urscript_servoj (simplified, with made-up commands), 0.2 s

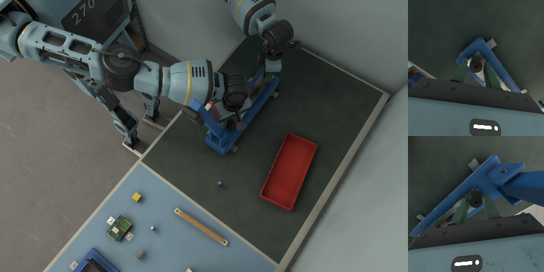R joints 86 -11 -99 23 -92 77 -113, 582 -24 87, 0 -6 -100, -52 -85 5, 37. L joints 70 13 -49 47 -133 91 55, 601 211 85, 0 0 -100, 54 -84 0, 37. Torso joints 510. Base. Camera 778 -431 1055, -23 30 -92, 84 53 -4
right: servoj([1.4980, -0.1941, -1.7288, 0.4015, -1.6060, 1.3480, -1.9741])
right: rq_move(168)
left: servoj([1.2155, 0.2332, -0.8524, 0.8162, -2.3233, 1.5892, 0.9557])
left: rq_move(169)
set_torso([0.510])
set_base([0.000, 0.000, 0.0000])

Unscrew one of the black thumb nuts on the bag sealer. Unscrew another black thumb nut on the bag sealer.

right: servoj([1.4974, -0.2016, -1.7250, 0.3863, -1.6073, 1.3486, -1.4988])
left: servoj([1.2382, 0.2533, -0.9285, 0.8222, -2.2557, 1.5685, 0.4974])
set_base([0.000, 0.000, -0.0001])
